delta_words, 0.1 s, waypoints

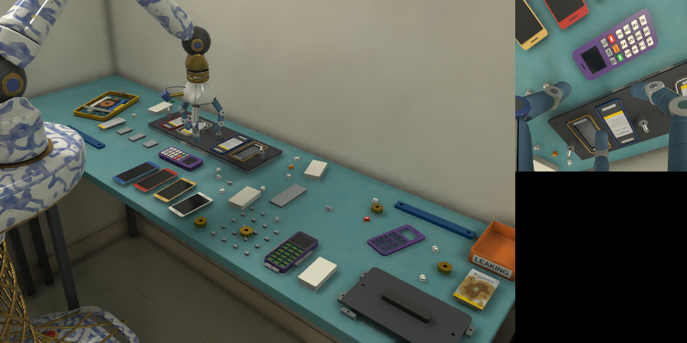R -146 615 1256, 1 100 1, 12 -1 99, 78, tips 0 -47 147, 40 23 146, -40 24 147. Base. Camera 1516, 1 51 86, 100 -2 0

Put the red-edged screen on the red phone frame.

R left 41 near 38 ccw 17 open 1t500500500i500500500m500500500 B500501500
